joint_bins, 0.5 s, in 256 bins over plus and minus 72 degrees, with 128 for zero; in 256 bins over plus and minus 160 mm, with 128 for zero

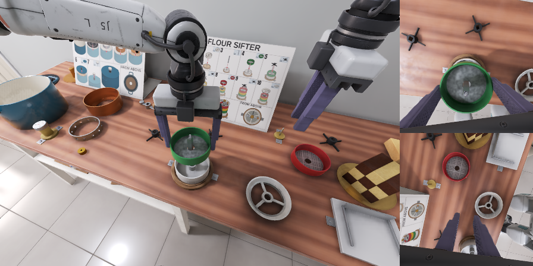R joints 132 45 -117 104 -61 86 -27, 431 -218 1034, 1 3 -100, -98 20 0, 32. L joints 117 17 -111 99 -66 75 -108, 418 40 948, 0 0 -100, -4 -100 0, 111. Torso joints 321. Base. Camera 149 3 1288, 67 3 -74, 4 -100 0

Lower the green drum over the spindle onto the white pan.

128 128 128 128 128 128 128 63 118 125 119 130 117 115 132 211 128 128 128 128
